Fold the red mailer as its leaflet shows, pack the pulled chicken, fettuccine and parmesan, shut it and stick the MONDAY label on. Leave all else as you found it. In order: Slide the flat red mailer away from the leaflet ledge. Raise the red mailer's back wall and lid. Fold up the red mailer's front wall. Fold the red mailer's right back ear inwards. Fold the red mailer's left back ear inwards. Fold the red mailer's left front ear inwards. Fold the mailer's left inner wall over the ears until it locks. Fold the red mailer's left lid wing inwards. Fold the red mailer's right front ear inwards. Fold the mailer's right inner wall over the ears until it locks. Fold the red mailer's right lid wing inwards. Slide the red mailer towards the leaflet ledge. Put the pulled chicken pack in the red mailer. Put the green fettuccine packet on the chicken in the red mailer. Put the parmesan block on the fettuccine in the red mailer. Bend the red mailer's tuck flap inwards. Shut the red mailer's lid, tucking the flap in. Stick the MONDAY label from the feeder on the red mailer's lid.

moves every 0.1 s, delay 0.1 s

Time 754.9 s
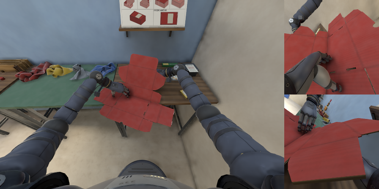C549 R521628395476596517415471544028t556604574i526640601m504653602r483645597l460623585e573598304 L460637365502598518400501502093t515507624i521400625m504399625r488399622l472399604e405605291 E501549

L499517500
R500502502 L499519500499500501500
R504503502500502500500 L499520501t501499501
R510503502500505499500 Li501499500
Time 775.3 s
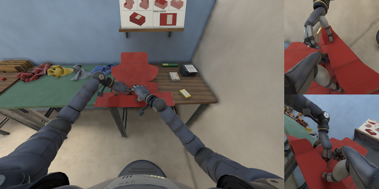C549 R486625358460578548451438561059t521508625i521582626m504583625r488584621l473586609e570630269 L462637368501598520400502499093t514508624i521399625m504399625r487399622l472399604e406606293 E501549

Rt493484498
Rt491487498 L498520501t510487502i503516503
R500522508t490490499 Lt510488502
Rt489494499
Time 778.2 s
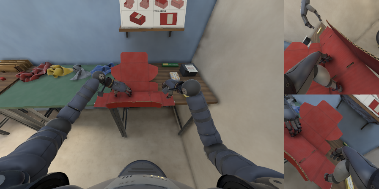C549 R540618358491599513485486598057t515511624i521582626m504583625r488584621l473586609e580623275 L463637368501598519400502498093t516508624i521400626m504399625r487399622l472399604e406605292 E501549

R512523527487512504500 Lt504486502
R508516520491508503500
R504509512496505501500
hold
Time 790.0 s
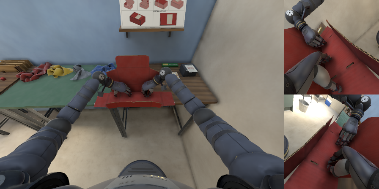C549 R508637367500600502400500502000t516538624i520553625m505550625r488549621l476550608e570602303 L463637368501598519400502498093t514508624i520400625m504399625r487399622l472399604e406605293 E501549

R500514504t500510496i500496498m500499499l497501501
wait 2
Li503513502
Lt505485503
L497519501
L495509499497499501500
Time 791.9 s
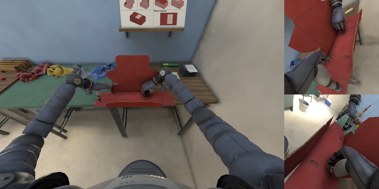C549 R508637367500600502400500502000t516538623i520553624m505550624r488549621l475551609e570602302 L434627357506600496440500420092t515507625i521400626m504399625r487399622l472399604e387604273 E501549

L484503510497476497500
L487504513497476497500
L489505515497476497500
L491505517497476497500
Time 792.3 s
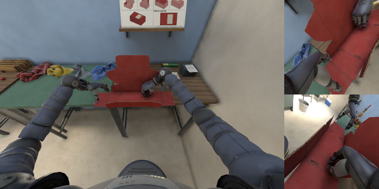C549 R508637367500600502400500502000t516538623i520553624m505550624r488549621l475551609e570602302 L429628361513599495471499404092t515507625i521400626m504399625r487399622l472399604e387605272 E501549

L492506517497476497500
L494505515498480498500
L496505511498487499500
L498504507499493499500
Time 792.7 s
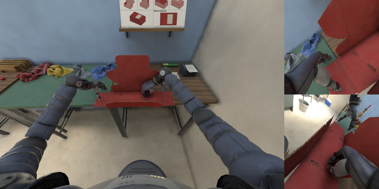C549 R508637367500600502400500502000t516538623i520553624m505550624r488549621l475551609e570602302 L427629366517599496495497400092t515507625i521400626m504399625r487399622l472399604e390607273 E501549

hold
hold
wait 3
L499503504
L499504506
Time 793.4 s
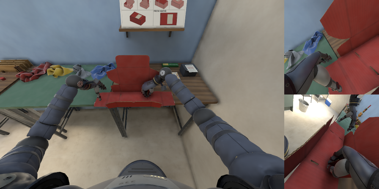C549 R508637367500600502400500502000t516538623i520553624m505550624r488549621l475551609e570602302 L427629366517598497497497400092t515507625i521400626m504399625r487399622l472399604e390608273 E501549

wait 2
L499503503
hold
L500503504t500496500i500503500m500504500r500504500l500503502
L504504512499499500500t500489500i500511500m500512500r500512500l500510504
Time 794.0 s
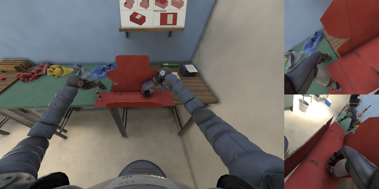C549 R508637367500600502400500502000t516538623i520553624m505550624r488549621l475551609e570602302 L427630367517598497497497400092t515507625i521400626m504400625r487399622l472400604e390608274 E501549

L509507522499498499500t500489500i500510500m500512500r500512500
L518509530498497498500t500490499i500509499m500512500r500512500l500507503
L526511532498497497500t499496500i500508500m500505500r500505500l500507501
L531508518t500496500i500504500m500504500r500504500
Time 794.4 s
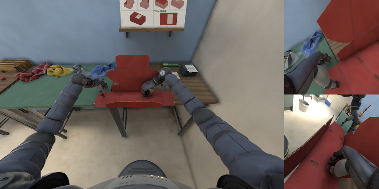C549 R508637367500600502400500502000t516538623i520553624m505550624r488549621l475551609e570602302 L433632375520598495500495400064t515493624i521413625m504414625r487414622l472410609e399608283 E501549

L531504500t500496500i500501500m500501500
L520500485t501488500i500504500m500503500
L509498479500500501500t500499500i500501500m500501500
L505499478501500503500t500492499i500506499m500503499
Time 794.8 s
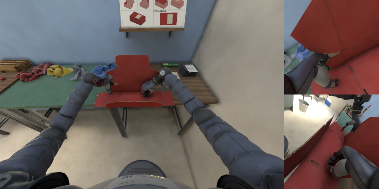C549 R508637367500600502400500502000t516538623i520553624m505550624r488549621l475551609e570602302 L443632373520598496501495400053t516486625i521418626m504417625r487416622l472415609e401611282 E501549

L508501479502500504500t499504500i500500499m499500500
L514502481504500504500m500499500
L519501484507500505500
L523501488510500507500t500502500i501501501
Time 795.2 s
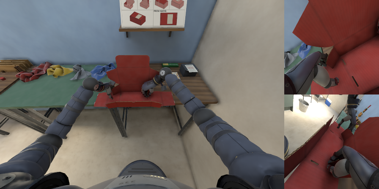C549 R508637367500600502400500502000t516538623i520553624m505550624r488549621l475551609e570602302 L447631364514599501502501400056t515488625i521416625m504417625r487416622l472415609e400614276 E501549

L526501492513500508500
L528502497515499508500i501502501
L528502501516499508500
L526502506513500505500
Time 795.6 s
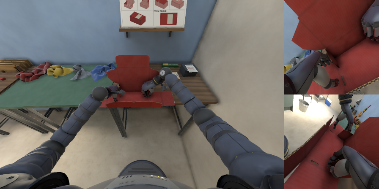C549 R508637367500600502400500502000t516538623i520553624m505550624r488549621l475551609e570602302 L458631361503598521502521402057t515489625i521417626m504417625r487416622l472415609e405620272 E501549

L523503511509500502500
L517504515505500501500i500499499
L511504516503500500500
L506503515
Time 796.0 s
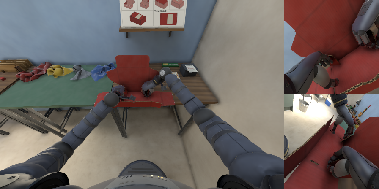C549 R508637367500600502400500502000t516538623i520554624m505550624r488549621l475551609e570602302 L466631365499594533501533406056t515489625i521418625m504417625r487416622l472415609e412622274 E501549

Li500499500
L494502497498500500500
L484501486495501500500
L470501487489501497500
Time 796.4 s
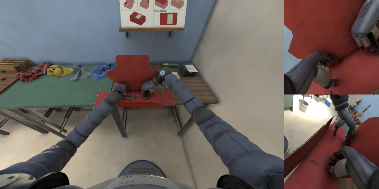C549 R508637367500600502400500502000t516538623i520554624m505550624r488549621l475551609e570602302 L466631364500594533501533406057t515489625i521417625m504417625r487416622l472415609e410622273 E501549

L459501493484501495500
L453500495485503495500
L451499493491506497500e457477485
L449497486499509501500e452475470
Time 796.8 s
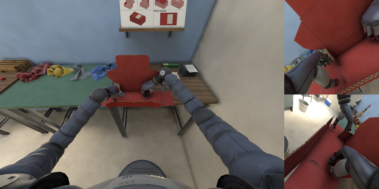C549 R508637367500600502400500502000t516538623i520554624m505550624r488549621l475551609e570602302 L446631358507599514498514401057t515489625i521417625m504417625r487416622l472415609e395615269 E501549

L451495482505510504500e452473460
L462495483506508504500e464476464
L475497490504506503500e476481474
L488500497e488489487
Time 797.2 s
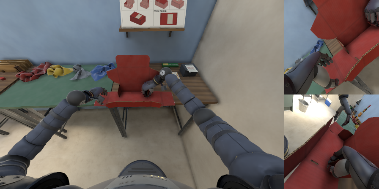C549 R509637367500600502400500502000t516538623i520554624m505550624r488549621l475551609e570602303 L431628352504598520486520403057t515489625i521417625m504417625r487416622l472415609e379605255 E501549

hold
hold
L500502503
L500503502500501500500
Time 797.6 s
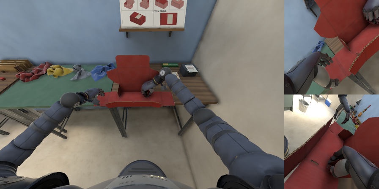C549 R508637367500600502400500502000t516538623i520554624m505550624r488549621l475551609e570602302 L429628351503598521484521404057t515489625i521417625m504417625r487416622l472415609e378604253 E501549

L500505497503503499500
L500509490507505498500
L500515480513509496500
L500519472517513494500
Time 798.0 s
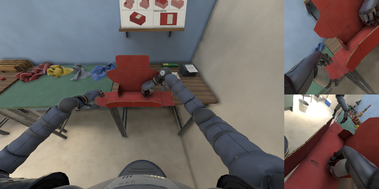C549 R508637367500600502400500502000t516538623i520554624m505550624r488549621l475551609e570602302 L429631346508595531478532408057t515489625i521417625m504417625r487416622l472415609e375602243 E501549

L500520468519515493500
L502521469519515493500
L507522472517514493500
L513521478515511494500
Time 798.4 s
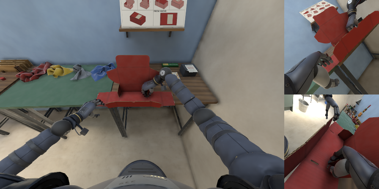C549 R508637367500600502400500502000t516538623i520554624m505550624r488549621l475551609e570602303 L431638333526582552464558427057t515489625i521417625m504417625r487416622l472415609e372595223 E501549

L517516494509507496500
L519510511
L513504525
L507501530499501500500
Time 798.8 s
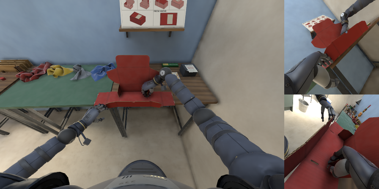C549 R509637367500600502400500502000t516538623i520554624m505550624r488549621l475551609e570602302 L438642334532576557462565434056t515489625i521417625m503418625r487416622l472415609e375601225 E501549

L509499531496501502500
L513498529493499504500
L517495522488494505500m502499501
L519493515484488506500
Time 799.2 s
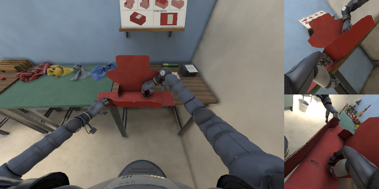C549 R509637367500600502400500502000t516538623i520554624m505550624r488549621l475551609e570602302 L442641345527582551462557428057t515489625i521417625m504417625r487416622l472415609e377605237 E501549

L517490509481485507500
L515490506481484507500m500501500
L514490505481483507500
L514490505480483506500
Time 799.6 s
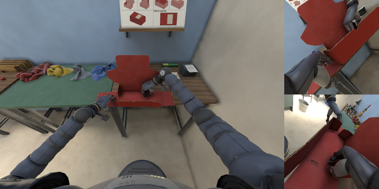C549 R508637367500600502400500502000t516538623i520554624m505550624r488549621l475551609e570602302 L448637346509595531477532408056t515489625i521418625m505417626r487416622l472415609e390618247 E501549

L516489506479484504500i500498501
L517490506480485503500
L514492505484488502500i500499500
L510495505489492502500
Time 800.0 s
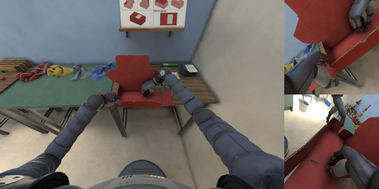C549 R508637367500600502400500502000t516538623i520554624m505550624r488549621l475551609e570602302 L454632346500600504498504400057t515489625i521417626m505417626r487416622l472415609e404622266 E501549

L505498504494496501500
hold
L500502503499500500500i501500500
hold
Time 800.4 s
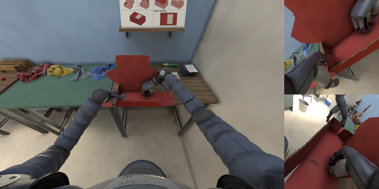C549 R508637367500600502400500502000t516538623i520554624m505550624r488549621l475551609e570602302 L455631346500600501501501400057t515489625i521417626m505417626r487416622l472415609e407622270 E501549

Lt500496500i500503500m499504500r500504500l500505500
L502503503t500488500i500512500m499512500r500512500l500513500
L505503504m500512500r500512500l500513500
L509504504t500489500i500512500m500513500r500512500l500513500
L512504505t500490500i500513500m500513500r500512500l500512500
